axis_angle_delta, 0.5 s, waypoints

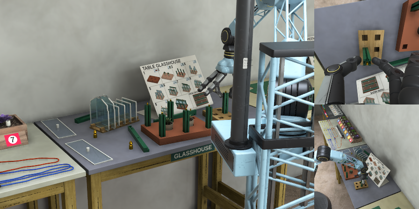R 752 13 128, -2 8 -100, -21 98 8, 29, tips 0 -27 176, 30 122 159, 0 25 178, -30 125 157. Base. Camera -1418 648 792, 94 -13 -31, -14 -99 -1

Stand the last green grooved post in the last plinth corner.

position: -0.1 0.0 0.0; rotation: 0.11 -0.99 -0.08 0.1; gripper: 1.6; thumb: 0.0 0.5 0.0; index: 0.0 0.3 -0.3; middle: 0.0 -0.7 0.0; ring: 0.0 0.0 0.0
